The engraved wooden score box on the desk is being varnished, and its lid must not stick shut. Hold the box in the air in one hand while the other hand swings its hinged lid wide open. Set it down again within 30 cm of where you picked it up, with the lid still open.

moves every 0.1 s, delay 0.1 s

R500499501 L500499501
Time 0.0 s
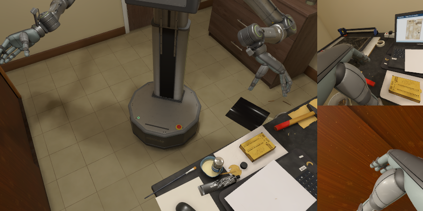C551 R344670452504512401401510498114t518487647i525624648m505625649r485625645l467623622e367676588 L617696423498592461407513535114t518513647i525376648m505376649r485375645l467377622e653677509

Lm500502500
Li498500500m500523498r500512501l500503501
Li495500500m500552482r500549492l502526508
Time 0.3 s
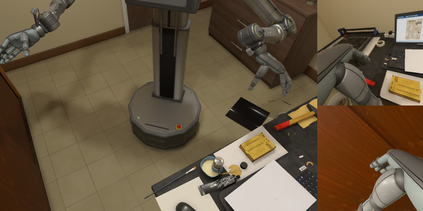C551 R344670452504512401401510498114t518487647i525624648m505625649r485625645l467623622e366676588 L617696423498592461407513535114t518513647i525376648m505377649r485375645l467377622e652677508

R501499501 Li494500499m502564454r502570465l507563495
L501500501i495500499m503547449r503560437l509572462
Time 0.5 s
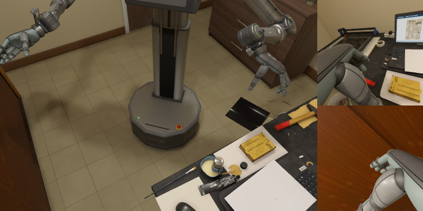C551 R344670452504512401401510498114t518487647i525624648m505625649r485625645l467623622e366676588 L617696423498592461407513535099t518513647i522376648m504415639r485408642l468393628e652677508

Lm502520464r503528444l505545445
Ll502513455
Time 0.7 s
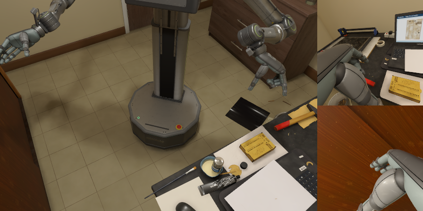C551 R344670452504512401401510498114t518487647i525624648m505625649r485625645l467623622e367676588 L617696423498592461407513535084t518513647i519376648m507446601r488451597l474451604e652677508

Lm500502492l500498484
Lm500500494r500500498l501500497
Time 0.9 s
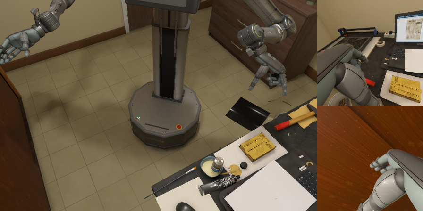C551 R344670452504512401401510498114t518487647i525624648m505625649r485625645l467623622e367676588 L617696423498592461407513535083t518513647i518376647m507448594r488452580l474453575e653677509

Ll501500498
Rt504502501i500502499
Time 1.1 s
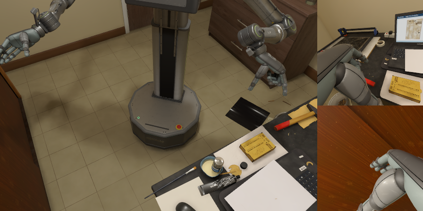C551 R344670452504512401401510498114t518487647i525624648m505625649r485625645l467623622e367676588 L617696423498592461407513535083t518513647i518376647m507448589r488452579l475453574e653677509

Rt536525502i501512495m500509499r500503499
Rt566560488i504530484m500522496r499514495l497504497 Ll500500498
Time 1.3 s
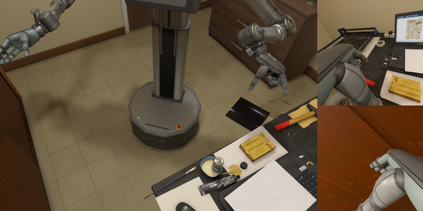C551 R344670452504512401401510498114t521488647i525624648m505625649r485625645l467623622e367676588 L617696423498592461407513535083t518513647i518376647m507448589r488452579l475453572e653677509

Rt565592465i505538475m500540486r497525490l493512492
Rt525604445i505534474m501545476r495534481l489519484
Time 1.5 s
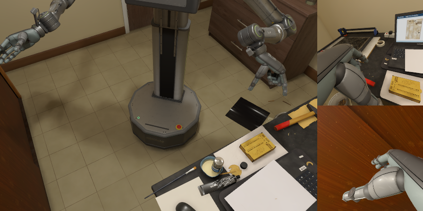C551 R344670452504512401401510498099t570525644i527643639m505640647r485634642l465624622e367676588 L617696423498592461407513535083t518513647i518376647m507448589r488452579l475453571e653677509

Rt484582452i503518484r495531478l488522479
Rm500516486l493512487
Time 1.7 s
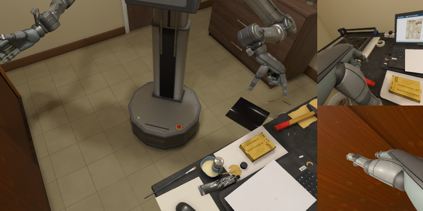C551 R344670452504512401401510498055t593595604i530663624m505672631r481657630l458636613e367676588 L617696423498592461407513535083t518513647i518376647m507448589r488452579l474453571e653677509

Rt485512495i501504496m500502498r499504497l497503496
Rt494498506i502493506m500476517r501488510l499501498
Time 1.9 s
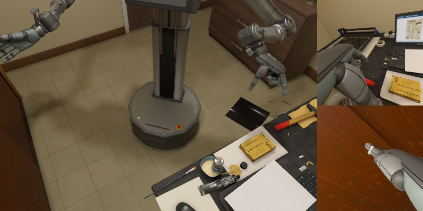C551 R344670452504512401401510498035t571621590i531668619m505680624r479669619l454644605e367676588 L617696423498592461407513535083t518513647i518376647m507448589r488452579l474453571e653677509

Rt493487515i503484514m500409522r504439525l502477515
Rt483480519i503476518m501374477r507389496l511428512
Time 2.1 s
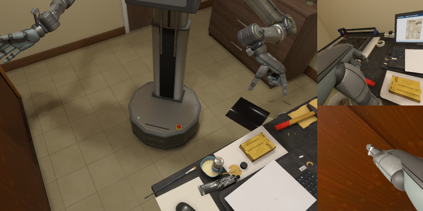C551 R344670452504512401401510498027t569619594i532663625m505665636r480660628l454641608e367676588 L617696423498592461407513535083t518513647i518376647m507448589r488452579l474453571e653677509

Rt473478515i502479513m501401433r507394447l519404476
Rt477484508i501486507r507441430l515430444
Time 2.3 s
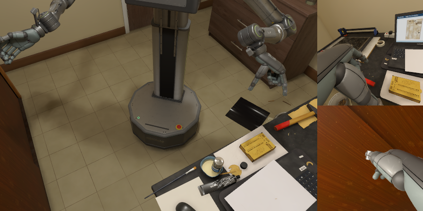C551 R344670452504512401401510497000t557606608i534644639m506565629r482577636l461591626e367676588 L617696423498592461407513535083t518513647i518376647m507448589r488452579l474453571e653677509

Rt486495500r502487451l510476447
Rt495496502i500498500m500501491l503500475
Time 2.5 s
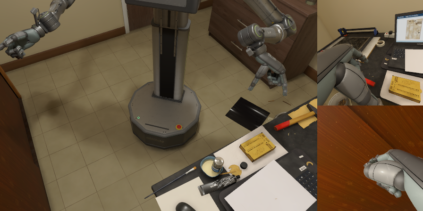C551 R344670452504512401401510498000t541596612i534633645m506547581r488544581l472543579e367676588 L617696423498592461407513535083t518513647i518376647m507448589r488452579l474453571e653677509

Rt500497501r500500494
Rl501500498
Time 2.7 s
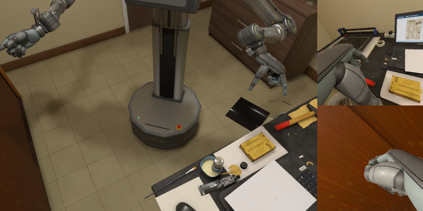C551 R344670452504512401401510498000t538595612i534629646m506548577r488544572l473544566e367676588 L617696423498592461407513535083t518513647i518376647m507448589r488452579l474453571e653677509

Ri501503498
Rt500499500
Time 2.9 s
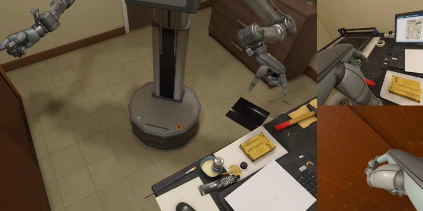C551 R344670452504512401401510498000t539593613i534628647m506548576r488544570l474544565e367676588 L617696423498592461407513535083t518513647i518376647m507448589r488452579l474453571e653677509

hold
hold
hold
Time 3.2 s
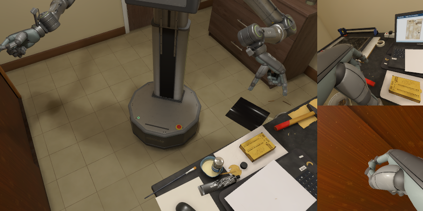C551 R344670452504512401401510498000t539592613i534627647m506548576r488544570l474544565e367676588 L617696423498592461407513535083t518513647i518376647m507448589r488452579l474453571e653677509

hold
R499507492503499498500 L499506497501504501500
R498517483506499496500 L498514494503508502500
R500529469511497493500 L498525489506514504500
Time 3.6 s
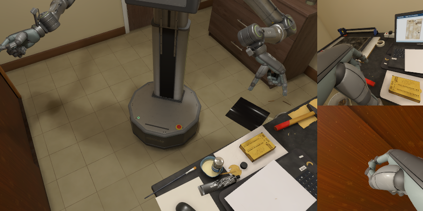C551 R344671451504513401401510497000t539592613i534627647m506548576r488544570l474544565e367676588 L617696422498592461408513536083t518513647i518376647m507448589r488452579l474453571e653677509

R505537461514495491500 L497531487507517505500
R513539456516492489500 L497536486507520507500
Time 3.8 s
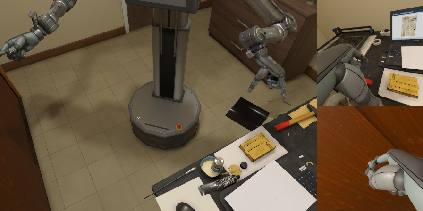C551 R344676447505518402401514497000t539592613i534627647m506548576r488544570l474544565e368680583 L617700421494593464410510543083t518513647i518376647m507448589r488452579l474453571e654676510

R520538455516490488500 L497536487506520509500
R527535455515488488500 L498536488504520511500
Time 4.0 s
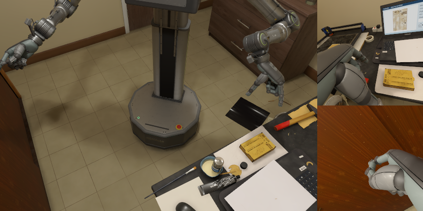C551 R345683439511526404402521495000t539592613i534627647m506548576r488544570l474544565e370685574 L616706418487595470415505553083t518513647i518376647m507448589r488452579l474453571e657673512

R532532456514486488500 L499534489502520512500
R537528457513485488500 L501533488500520513500
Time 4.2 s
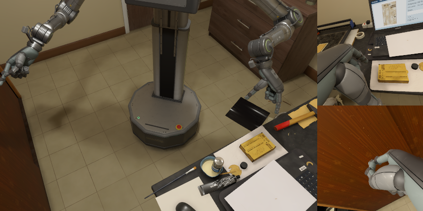C551 R349689433517532407404527492000t539592613i534627647m506548576r488544570l474544565e372688565 L615711416480595474420500561083t518513647i518376647m507448589r488452579l474453571e659669514

R541525458512484489500 L503531487498519514500
R544521459511483489500 L508529484495517515500
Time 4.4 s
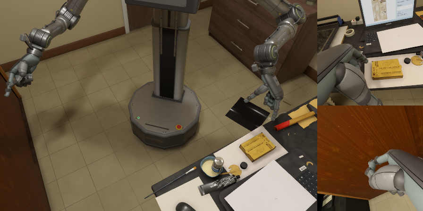C551 R357696423530539413408536485000t539592613i534627647m506548576r488544570l474544565e375691556 L614719414468593480431492572083t518513647i518376647m507448589r488452579l474453571e662666516

R546518460511483489500 L513526481492514516500
R548514462509482490500 L523521477489511515500
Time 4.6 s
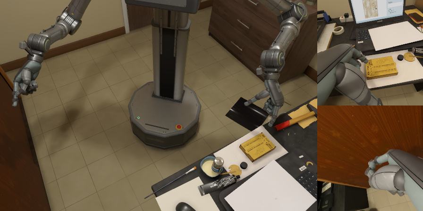C551 R365700416541542419413544479000t539592613i534627647m506548576r488544570l474544565e378694547 L614724411458589482440487579083t518513647i518376647m507448589r488452579l474453571e663664517

R548511465508482490500 L530517474486508514500
R545507469506484491500 L536513474485505511500
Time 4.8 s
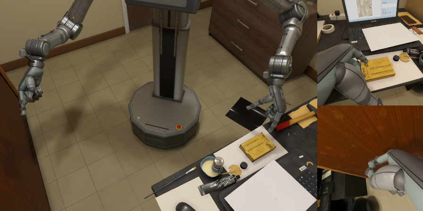C551 R374703409552543426418551473000t539592613i534627647m506548576r488544570l474544565e381695537 L617728407449584482447486584083t518513647i518376647m507448589r488452579l474453571e663663518

R540504474505486493500 L538509477485501508500
R534502479504488494500 L536505481487499505500
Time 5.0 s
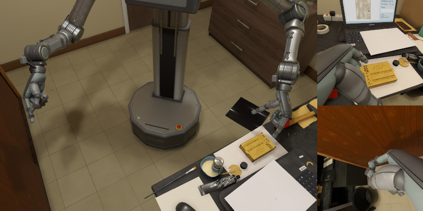C551 R382705404562543434425556466000t539592613i534627647m506548576r488544570l474544565e384695529 L622731402442578477452489587083t518513647i518376647m507448589r488452579l474453571e663663517

R528501484504490495500 L532503486489498503500
R519500490502493497500 L522501491492498501500
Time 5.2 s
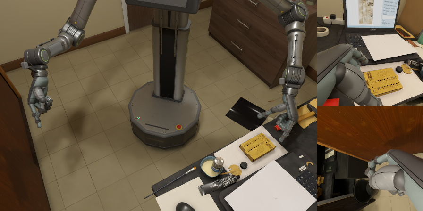C551 R389706400568542440429560462000t539592613i534627647m506548576r488544570l474544565e387695523 L629732398439574471452495588083t518513647i518376647m507448589r488452579l474453571e663664517

R509500495 L513500496
L504499499
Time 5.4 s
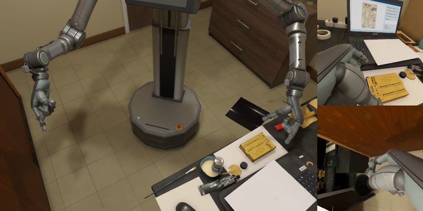C551 R394706397572541444433562460000t539592613i534627647m506548576r488544570l474544565e388694519 L633732396438571467452499588083t518513647i518376647m507448589r488452579l474453571e662664516

R499499501500500499500
hold
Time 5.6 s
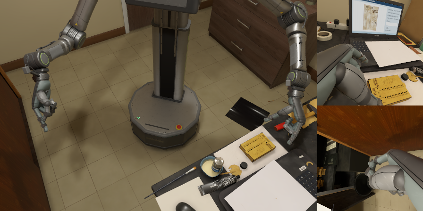C551 R395706397573541445433562459000t539592613i534627647m506548576r488544570l474544565e389695519 L635732395438571466451500587083t518513647i518376647m507448589r488452579l474453571e662665516

hold
hold
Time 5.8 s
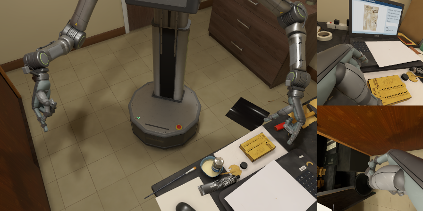C551 R395706397573541445434563459000t539592613i534627647m506548576r488544570l474544565e389694519 L634732395439571465451500587083t518513647i518376647m507448589r488452579l474453571e662665516

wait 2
R499499503 L499497502
R498499503
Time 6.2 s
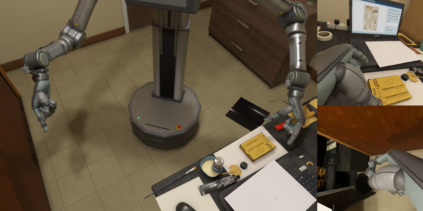C551 R395706397573541445434563459000t539592613i534627647m506548576r488544570l474544565e389694518 L635732395439571465451500587083t518513647i518376647m507448589r488452579l474453571e662665516

hold
hold
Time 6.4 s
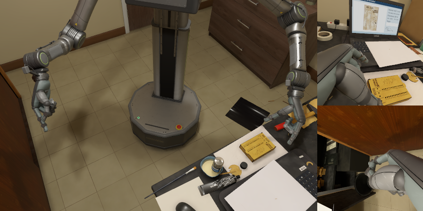C551 R394706397573541445434563459000t539592613i534627647m506548576r488544570l474544565e388694519 L634732395439571465451500587083t518513647i518376647m507448589r488452579l474453571e662665516

hold
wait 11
L495507500
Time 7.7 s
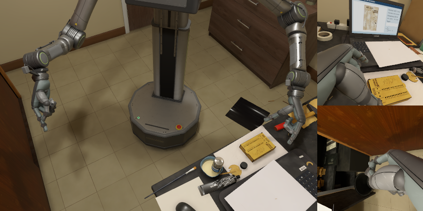C551 R394706397573541445434563459000t539592613i534627647m506548576r488544570l474544565e388694519 L634732396439571465451500587083t518513647i518376647m507448589r488452579l474453571e662665517

L492516498
L489525497500500501500
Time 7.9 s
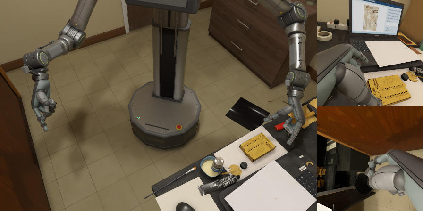C551 R394706397573541445434563459000t539592613i534627647m506548576r488544570l474544565e388694519 L634733395439571465451500587083t518513647i518376647m507448589r488452579l474453571e662665516

L488528496
L488531497
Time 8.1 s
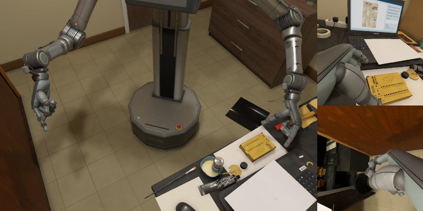C551 R394706397573541445434563459000t539592613i534627647m506548576r488544570l474544565e388694519 L632738394438570465451500587083t518513647i518376647m507448589r488452579l474453571e659670516

L489531497
L492528498
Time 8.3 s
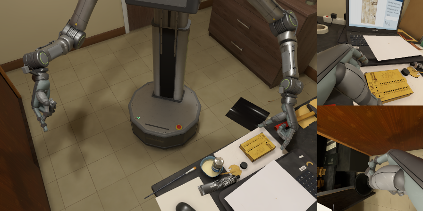C551 R394706397573541445434563459000t539592613i534627647m506548576r488544570l474544565e388694519 L630744394438570465451500587083t518513647i518376647m507448589r488452579l474453571e655675515

L495523498
L497517499
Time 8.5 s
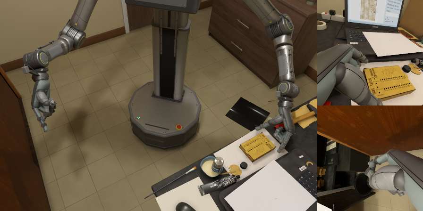C551 R394706397573541445434563459000t539592613i534627647m506548576r488544570l474544565e388694519 L628749393438570465451500587083t518513647i518376647m507448589r488452579l474453571e651679514

L498512500
hold
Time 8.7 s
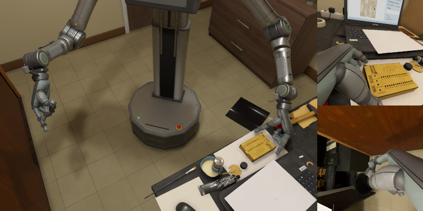C551 R394706397573541445434563459000t539592613i534627647m506548576r488544570l474544565e388694519 L628752393438570465451500587083t518513647i518376647m507448589r488452579l474453571e649682513

L500502501
hold
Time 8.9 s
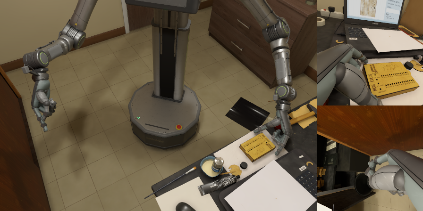C551 R394706397573541445434563459000t539592613i534627647m506548576r488544570l474544565e388694519 L628753393438570465451500587083t518513647i518376647m507448589r488452579l474453571e648683513

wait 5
Lt500497501i500510502
L500498501t500493501i500513502
